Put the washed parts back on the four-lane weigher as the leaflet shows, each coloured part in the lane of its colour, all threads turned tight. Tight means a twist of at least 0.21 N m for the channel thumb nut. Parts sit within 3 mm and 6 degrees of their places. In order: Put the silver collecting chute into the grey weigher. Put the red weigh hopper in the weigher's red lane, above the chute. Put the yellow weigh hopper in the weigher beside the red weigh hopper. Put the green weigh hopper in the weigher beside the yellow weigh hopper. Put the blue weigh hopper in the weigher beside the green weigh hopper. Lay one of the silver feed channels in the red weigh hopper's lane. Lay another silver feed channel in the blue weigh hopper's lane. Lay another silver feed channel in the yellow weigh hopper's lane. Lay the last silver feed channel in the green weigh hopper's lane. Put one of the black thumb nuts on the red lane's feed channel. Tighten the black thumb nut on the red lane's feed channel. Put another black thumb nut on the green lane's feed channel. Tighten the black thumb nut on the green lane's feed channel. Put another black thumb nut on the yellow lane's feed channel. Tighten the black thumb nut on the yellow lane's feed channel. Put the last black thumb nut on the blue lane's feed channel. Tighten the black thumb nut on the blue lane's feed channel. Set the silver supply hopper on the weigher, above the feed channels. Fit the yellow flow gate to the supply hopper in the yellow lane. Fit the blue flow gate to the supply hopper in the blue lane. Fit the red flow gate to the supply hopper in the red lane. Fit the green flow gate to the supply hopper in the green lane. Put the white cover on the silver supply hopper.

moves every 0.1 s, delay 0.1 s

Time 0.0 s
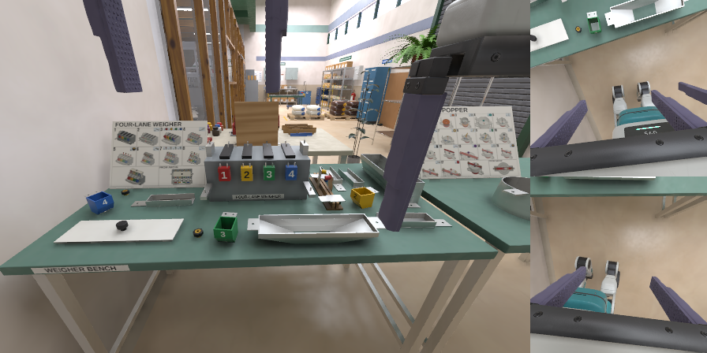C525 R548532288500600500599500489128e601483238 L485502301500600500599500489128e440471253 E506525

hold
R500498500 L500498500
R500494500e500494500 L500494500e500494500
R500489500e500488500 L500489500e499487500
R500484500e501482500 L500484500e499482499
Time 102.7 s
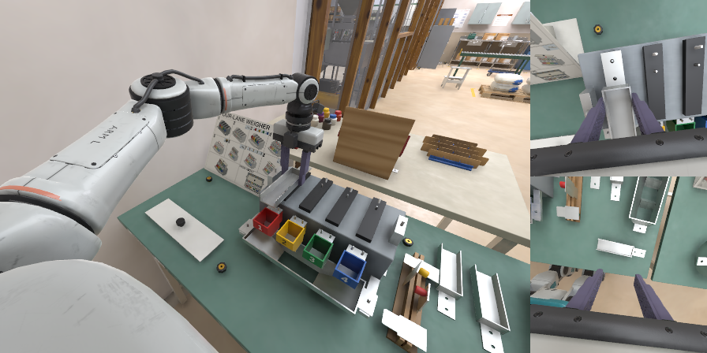C537 R605573228500600500581500441063e618534160 L522599375500600500579500439050e459528336 E536537

L500506499
L500506500
L500506500
hold
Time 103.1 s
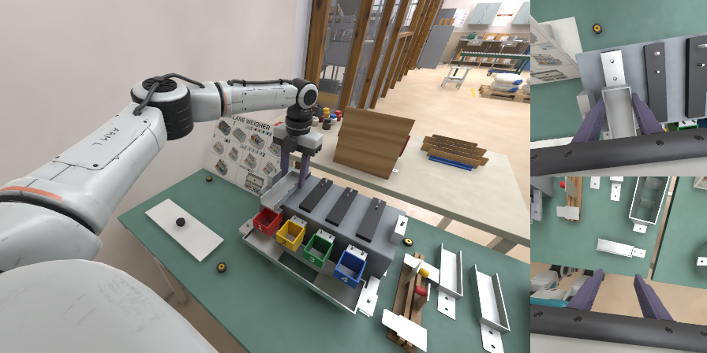C537 R605573228500600500581500441063e618534160 L523602375500600500579500439050e458530336 E536537

hold
hold
L500501500500500500511
hold
hold
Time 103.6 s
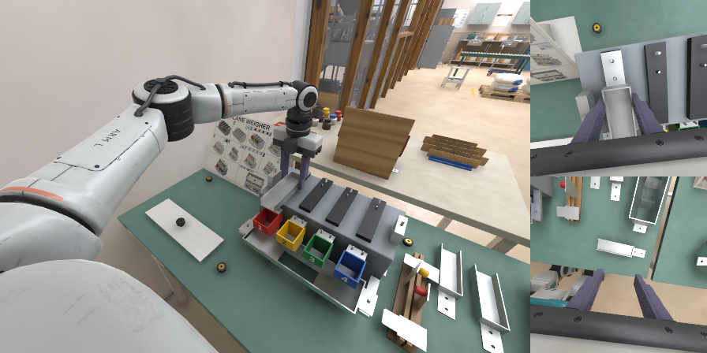C537 R605573229500600500581500441063e618534160 L523602375500600500579500439050e459530336 E536537

hold
L500500500
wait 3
E493501
E472505
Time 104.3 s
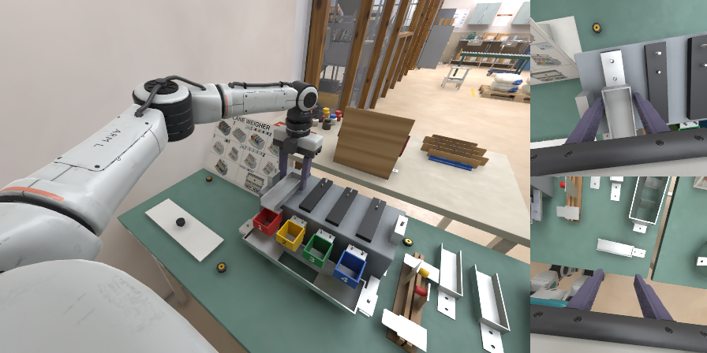C537 R605573229500600500581500441063e619534160 L522602375500600500579500439061e459530336 E536537

E441509
E408514
E380518
E362520
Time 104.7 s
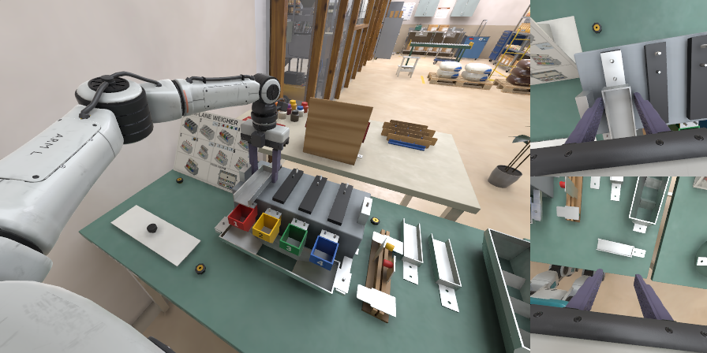C539 R601572257500600500593500465063e632533194 L483601376500600500593500463061e431529321 E521539

E357521
E365520
E385517
E415512
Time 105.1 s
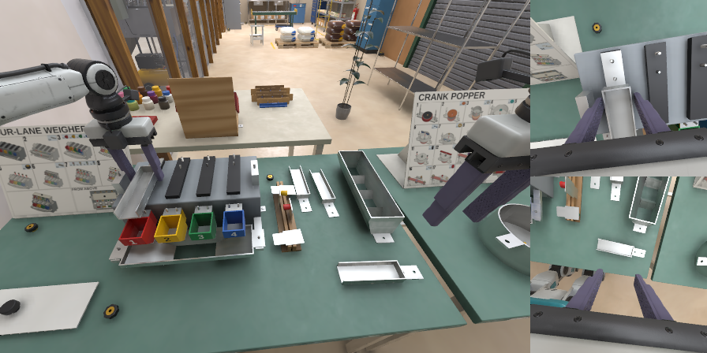C544 R567570309500600500597500524063e628531276 L402599341500600500598500522061e391527266 E486544

E450507
hold
hold
hold
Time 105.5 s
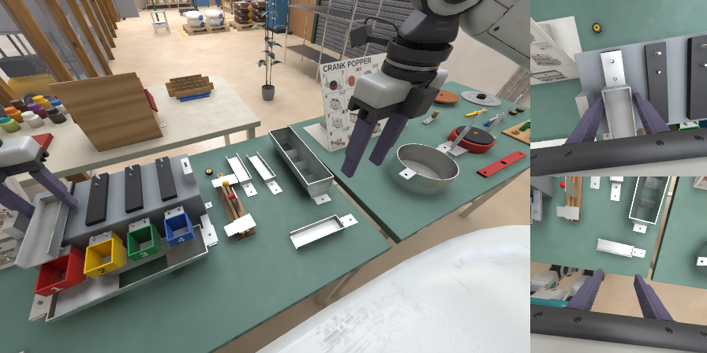C546 R547570323500600500589500545063e614530304 L379599316500600500590500543061e385526241 E473546

hold
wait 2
R500493500500501500496 L500493500
R500490501500503500500 L500486499e501490499
R501504502500511500500 L501478498
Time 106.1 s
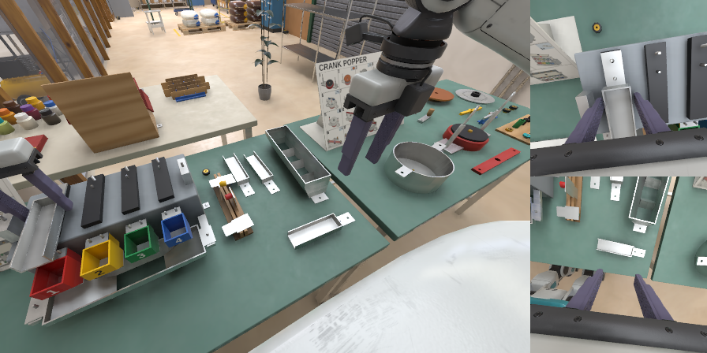C546 R547568323500600500590500545063e613530305 L379597315500600500590500544061e385525240 E473546

R502524503500520500500 L502473494
R503541505500528500500 L506473480
R503550507500534500500 L510476465
R503554507500537500500 L512481454e482488456
